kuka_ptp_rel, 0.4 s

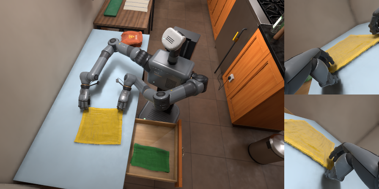R joints -34 80 25 116 100 -32 -22, 500 -442 832, 29 13 -95, 87 38 32, 39, tips 17 19 123, 26 74 125, 6 75 125, -15 75 121. L joints 105 -6 -95 102 56 -108 153, 377 -224 834, 35 -3 -94, -88 -35 -32, 38, tips 17 -20 123, 26 -74 124, 6 -74 124, -15 -75 121. Torso joints 520. Base. Camera 777 167 1841, -48 -25 -84, -50 87 2

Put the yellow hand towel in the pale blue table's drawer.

R: PTP_REL {A1 -2.58, A2 0.82, A3 4.35, A4 0.45, A5 0.39, A6 -3.31, A7 1.17}
R: GRIP(42.8)
R: SET_thumb({thumb_x -0.2, thumb_y -2.4, thumb_z 0.0})
R: SET_index({index_x 0.1, index_y 1.8, index_z 0.0})
R: SET_middle({middle_x 0.0, middle_y 2.5, middle_z 0.1})
R: SET_ring({ring_x -0.1, ring_y 1.8, ring_z 0.0})
L: PTP_REL {A1 0.33, A2 0.47, A3 3.13, A4 0.44, A5 2.59, A6 -0.65, A7 -1.86}
L: GRIP(42.4)
L: SET_thumb({thumb_x -0.1, thumb_y 2.3, thumb_z 0.0})
L: SET_index({index_x 0.1, index_y -2.6, index_z 0.0})
L: SET_middle({middle_x 0.0, middle_y -1.9, middle_z 0.0})
L: SET_ring({ring_x 0.4, ring_y -2.7, ring_z 0.1})
